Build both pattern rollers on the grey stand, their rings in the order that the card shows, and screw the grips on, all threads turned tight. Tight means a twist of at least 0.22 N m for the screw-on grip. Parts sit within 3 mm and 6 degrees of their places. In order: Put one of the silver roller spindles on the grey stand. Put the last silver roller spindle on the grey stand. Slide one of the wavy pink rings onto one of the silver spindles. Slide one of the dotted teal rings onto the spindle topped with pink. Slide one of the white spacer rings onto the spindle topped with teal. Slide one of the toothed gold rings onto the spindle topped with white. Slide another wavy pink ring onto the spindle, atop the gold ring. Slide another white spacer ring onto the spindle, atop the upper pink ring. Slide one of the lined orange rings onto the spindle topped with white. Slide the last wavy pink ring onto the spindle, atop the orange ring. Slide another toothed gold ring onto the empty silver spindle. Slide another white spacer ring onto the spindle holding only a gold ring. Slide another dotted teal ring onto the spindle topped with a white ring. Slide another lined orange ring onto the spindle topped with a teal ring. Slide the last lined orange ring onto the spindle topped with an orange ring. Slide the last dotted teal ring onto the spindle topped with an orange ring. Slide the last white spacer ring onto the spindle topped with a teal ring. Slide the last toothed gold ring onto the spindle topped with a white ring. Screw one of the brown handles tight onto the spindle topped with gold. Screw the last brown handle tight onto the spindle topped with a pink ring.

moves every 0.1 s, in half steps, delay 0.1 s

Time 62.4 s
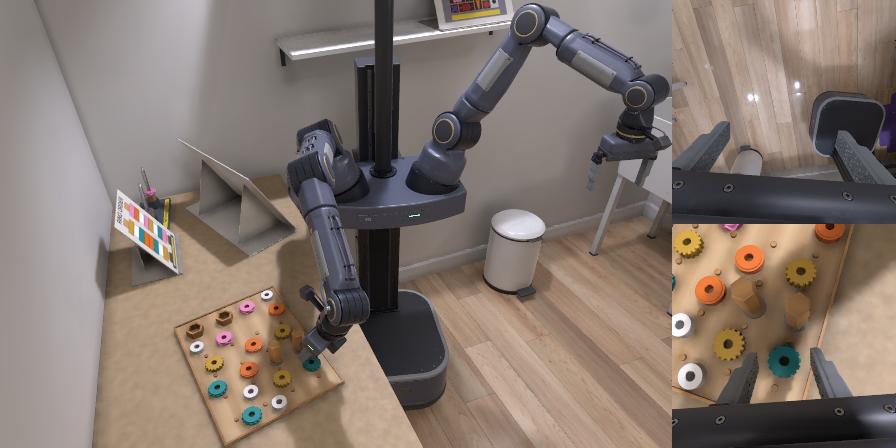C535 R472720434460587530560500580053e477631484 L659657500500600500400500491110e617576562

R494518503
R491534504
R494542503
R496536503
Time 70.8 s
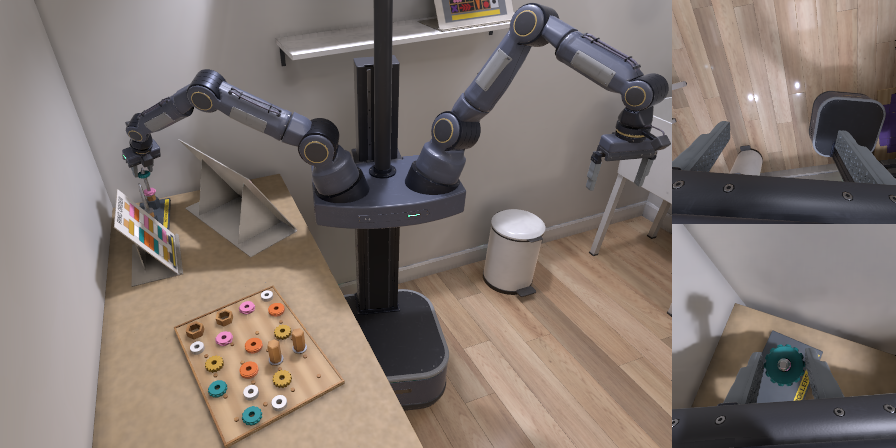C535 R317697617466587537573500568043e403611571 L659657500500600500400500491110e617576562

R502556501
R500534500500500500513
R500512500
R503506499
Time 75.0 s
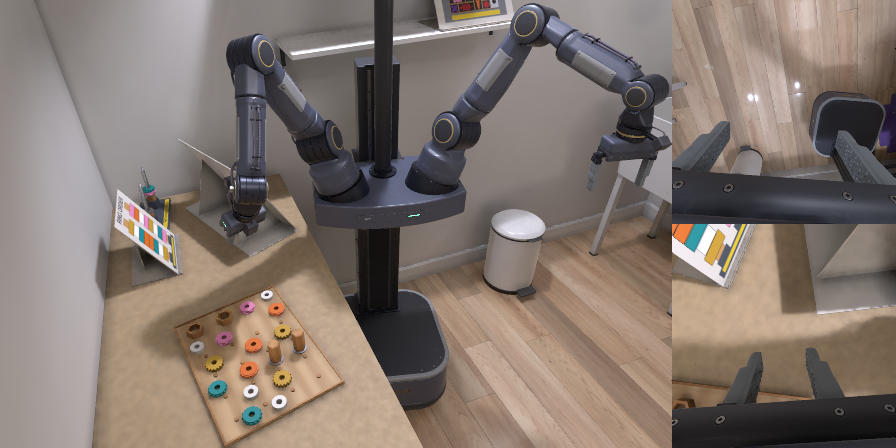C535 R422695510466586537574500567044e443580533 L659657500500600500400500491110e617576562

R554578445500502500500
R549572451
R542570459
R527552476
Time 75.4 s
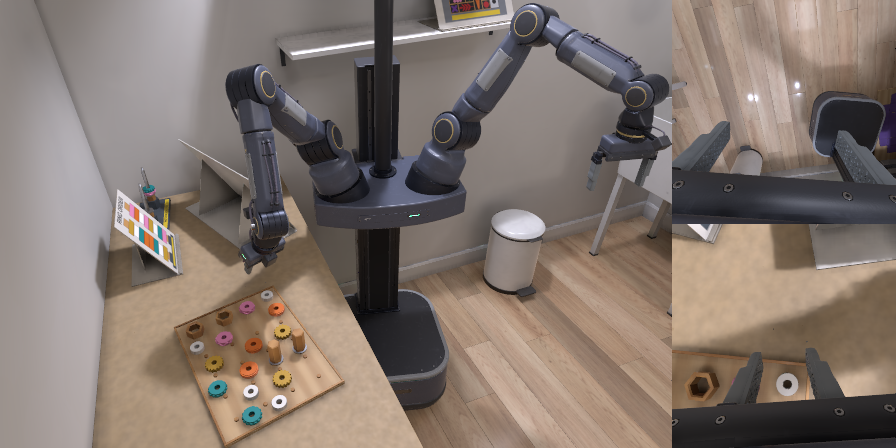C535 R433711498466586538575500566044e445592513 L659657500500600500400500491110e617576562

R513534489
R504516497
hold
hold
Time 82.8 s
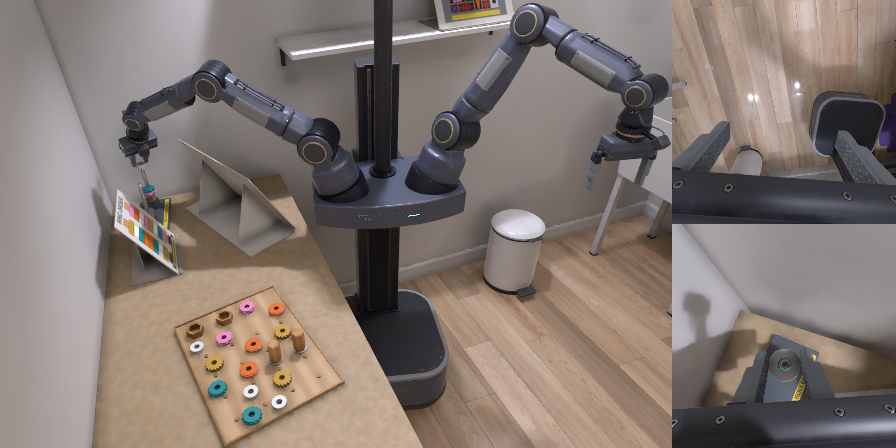C535 R317686617466586537573500568033e407605575 L659657500500600500400500491110e617576562

R502550501
R502558501
R502566501
R501562498
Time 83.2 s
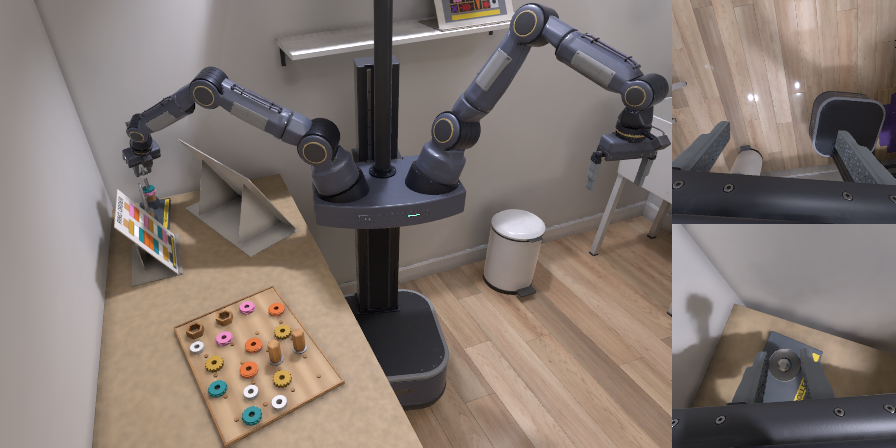C535 R317697617466586537573500568033e404609576 L659657500500600500400500491110e617576562

R503548499
R502530501500500500513
R502512501
R502504501
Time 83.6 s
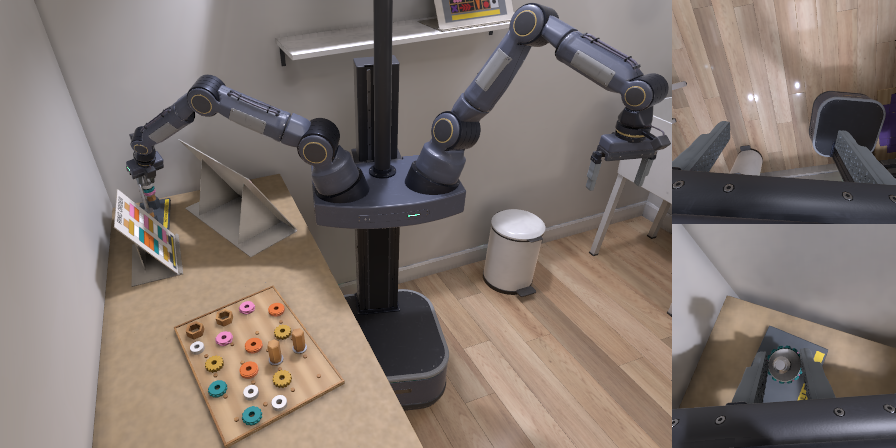C535 R317706617466586537574500568033e401615575 L659657500500600500400500491110e617576562

hold
hold
hold
hold
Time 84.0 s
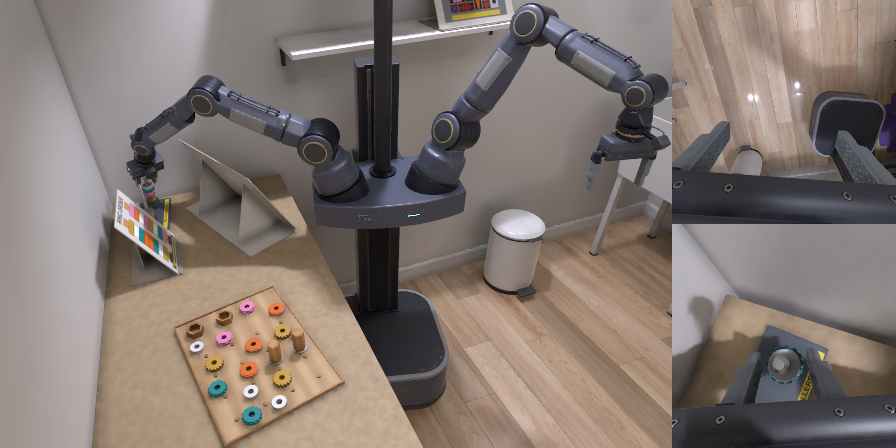C535 R317707617466586537573500568046e401615576 L659657500500600500400500491110e617576562

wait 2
R502486501
R503468499500500500508
R511442488
R521426473500498500500
R535424451500496500500
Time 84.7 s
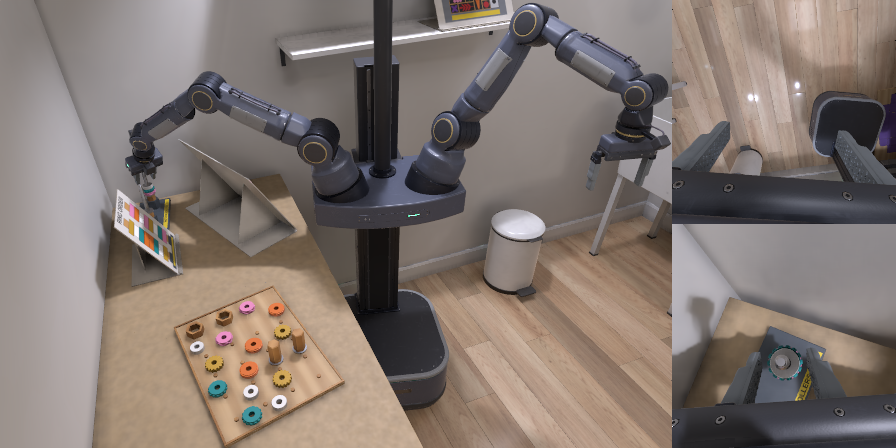C535 R318700616466587537573500568046e403611575 L659657500500600500400500491110e617576562

R550432432498494499500
R559442420498494499500
R561448415500494500500
R561458415501494498500
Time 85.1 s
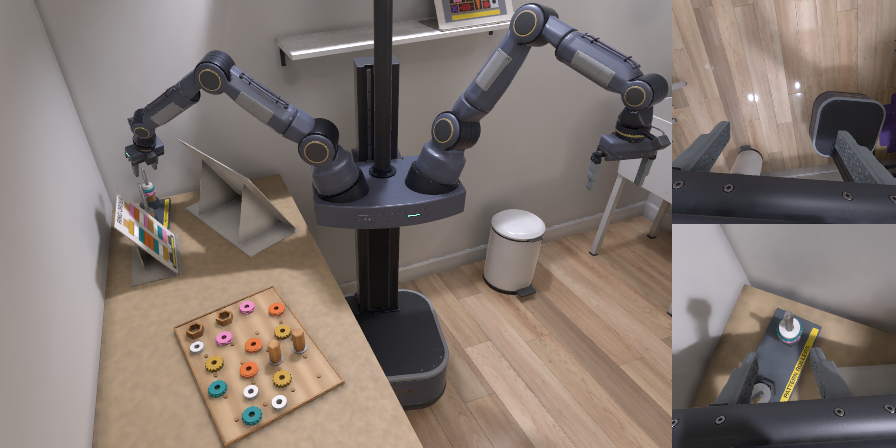C535 R327686603464587535571500571054e413595568 L659657500500600500400500491110e617576562

R562464413501494498500
R565472412500494500500
R568478407498494499500
R568486407498494499500
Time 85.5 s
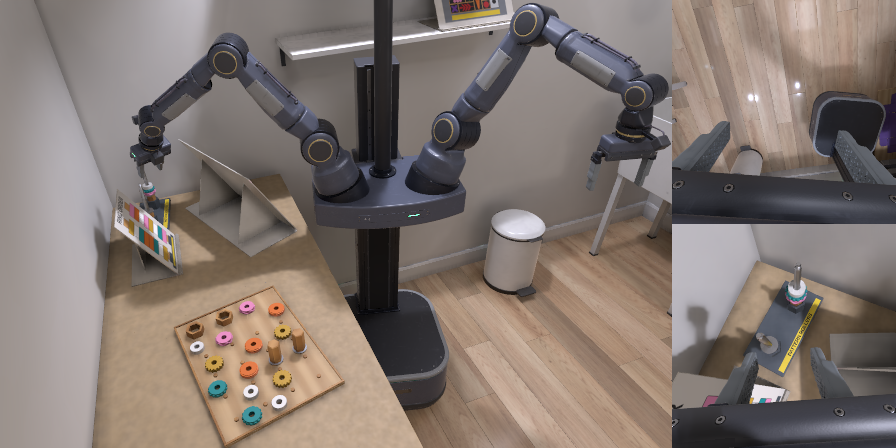C535 R340678584463586534567500574054e426583560 L659657500500600500400500491110e617576562

R564494410501494498500
R565498408501494498500
R565498408498494499500
R567500409498494499500
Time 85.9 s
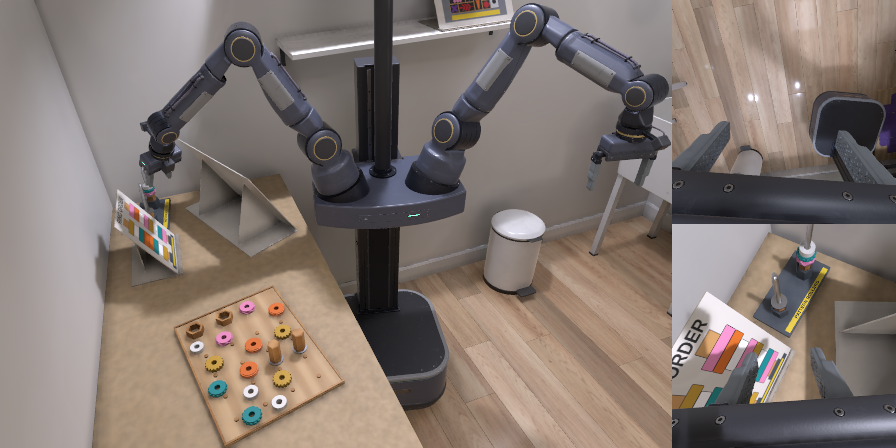C535 R354676565461586532564500577054e436577558 L659657500500600500400500491110e617576562

R567500409500494500500
R565500408500494500500
R565500408500494500500
R566500411499494497500
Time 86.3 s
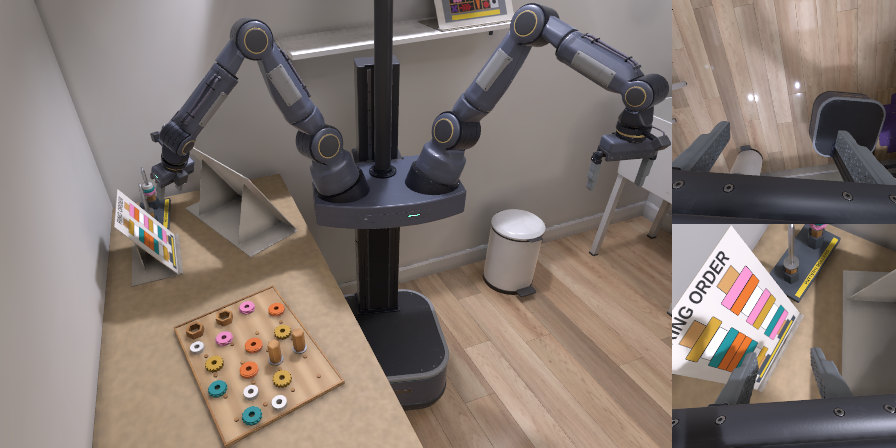C535 R368676545460586530560500580054e441574558 L659657500500600500400500491110e617576562

R568500407499494497500
R568500407500494500500
R565500408500494500500e485510481
R567500409500494500500
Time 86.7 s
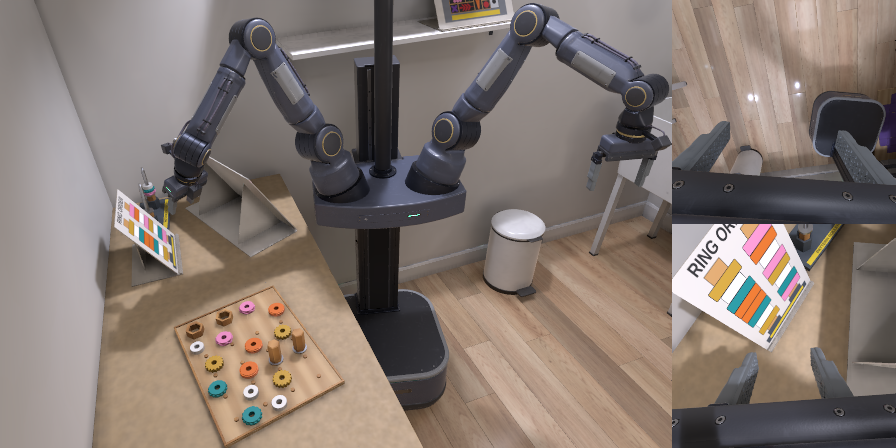C535 R382676525459586529557500582054e442574556 L659657500500600500400500491110e617576562

R564500410498494499500
R565500408498494499500
R565500408500494500500
R566500411501494498500
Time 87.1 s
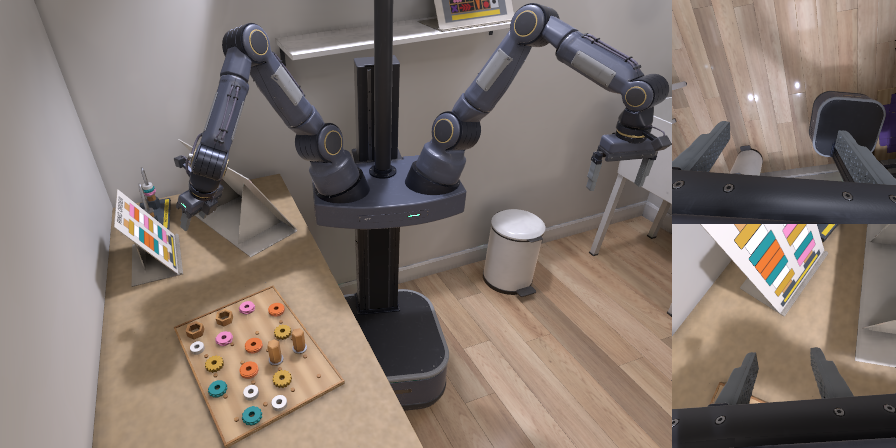C535 R396676505457587526553500585054e438577549 L659657500500600500400500491110e617576562

R567500409500492500500
R566500411498492499500
R567500409498494499500
R564498410500494500500
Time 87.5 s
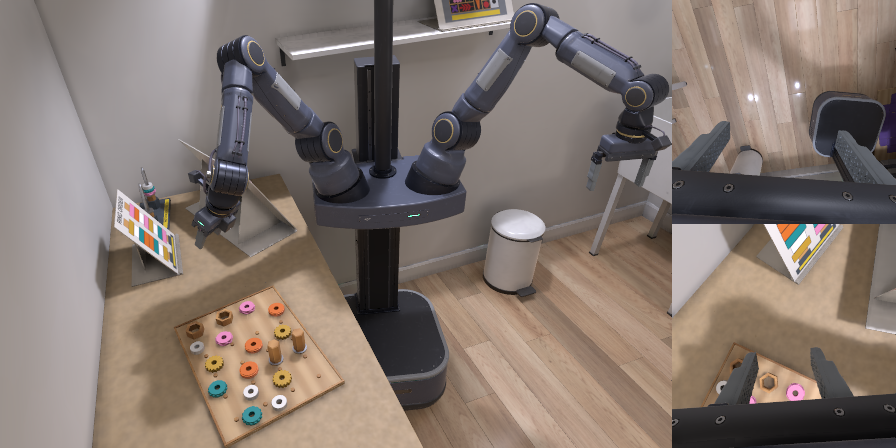C535 R410676486456587524549500587054e437582537 L659657500500600500400500491110e617576562

R565500408500494500500
R563508411500494500500
R566516411498494499500
R561528415500492500500e521552423
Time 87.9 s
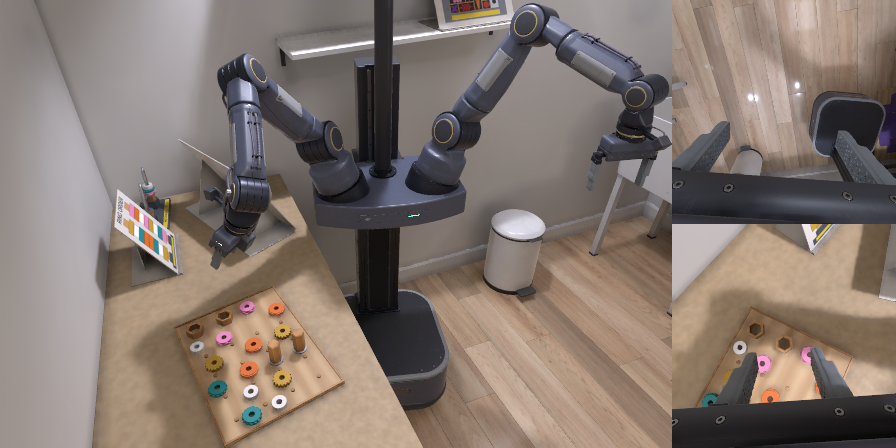C535 R424677466455587523545500589054e440589521 L659657500500600500400500491110e617576562

R560540417500492500500e524560422
R555558423500494500500
R552568428497494501500
R547574434497492501500
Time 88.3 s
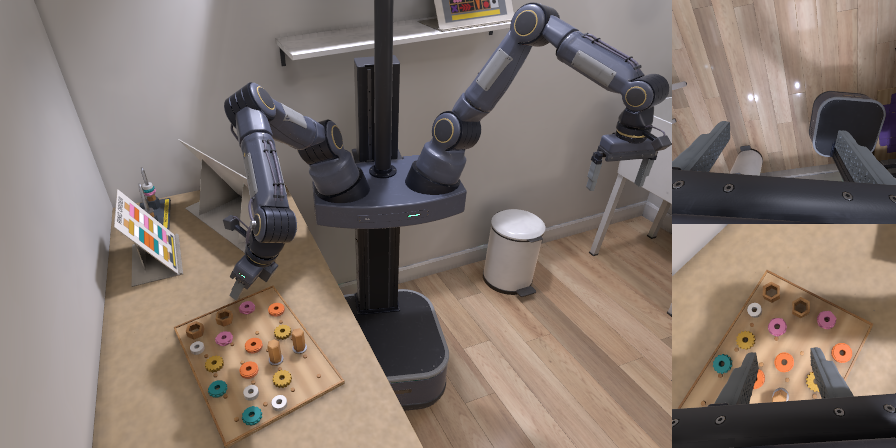C535 R437686448455587521541499591054e445601505 L659657500500600500400500491110e617576562

R545580438498492499500
R542584438498492499500
R542584438
R538578446499494502500
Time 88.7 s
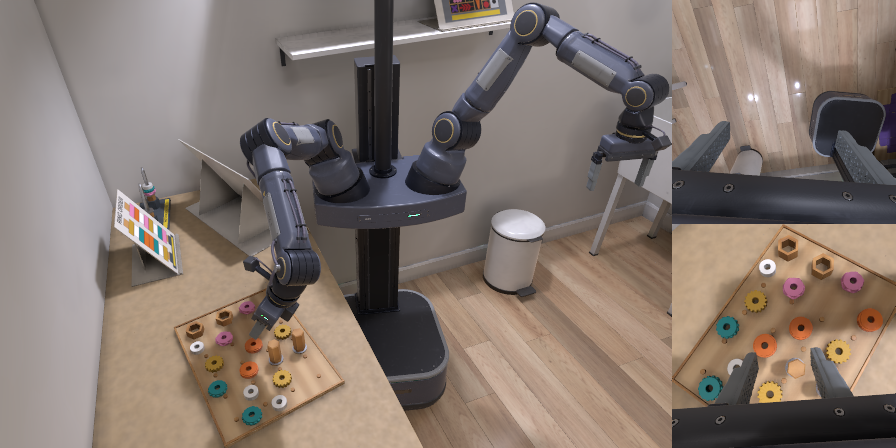C535 R447702434454587519536499593054e454618492 L659657500500600500400500491110e617576562

R533572454500492500500
R521558468498494499500
R509538482
R500518496
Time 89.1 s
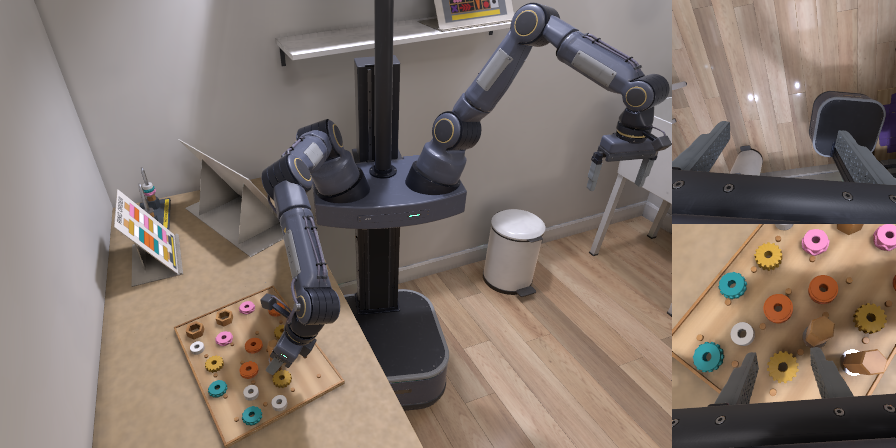C535 R454717424453587517533499594054e464635484 L659658500500600500400500491110e617576562

hold
hold
hold
R499498502
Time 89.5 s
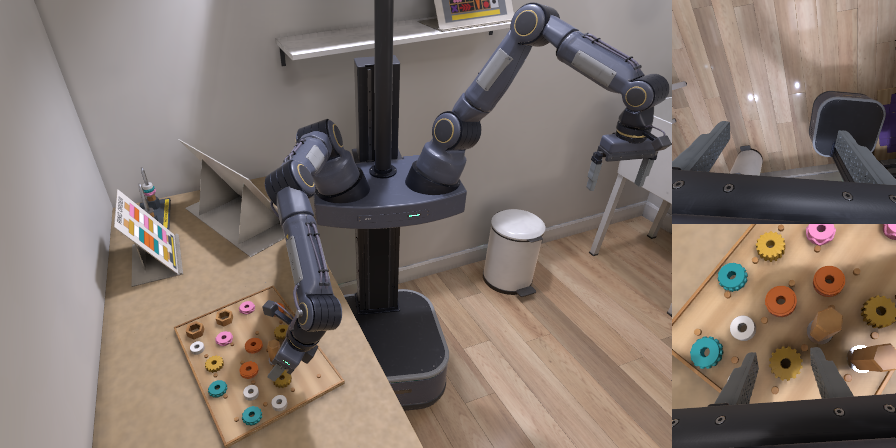C535 R454720423453587516532500595054e465637484 L659657500500600500400500491110e617575562

hold
hold
R498498504
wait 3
R501508503
R501518503
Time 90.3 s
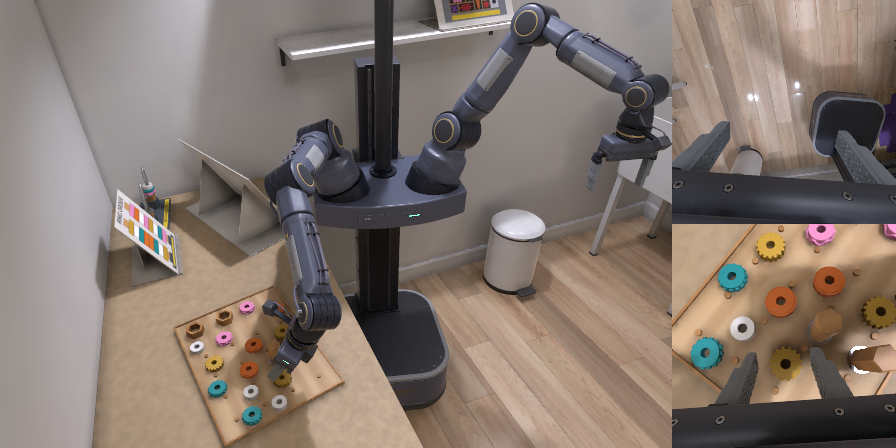C535 R454720424453587516532500595054e465636484 L659657500500600500400500491110e617576562

R499534502
R497540501
R498536504
R499522502500500500460
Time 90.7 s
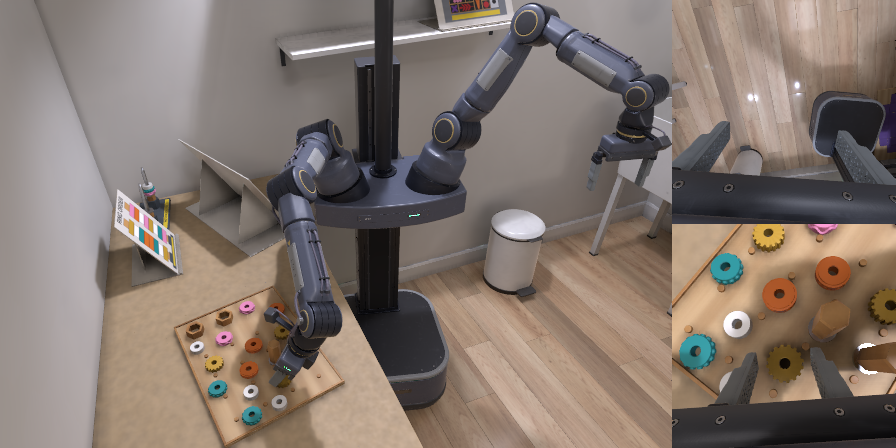C535 R454726424453587516533500595054e466641483 L659657500500600500400500491110e617576562

R499510502500500500460
R499504502500498500460
hold
R499500502500500500460
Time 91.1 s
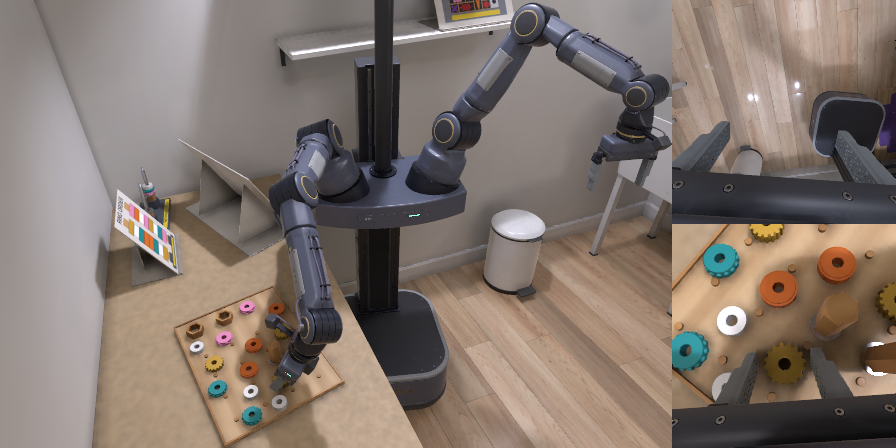C535 R454730424453587516532500595051e466644483 L659657500500600500400500491110e617576562

R499498502500500500490
R501498503500500500490
R501498503498500499490
hold
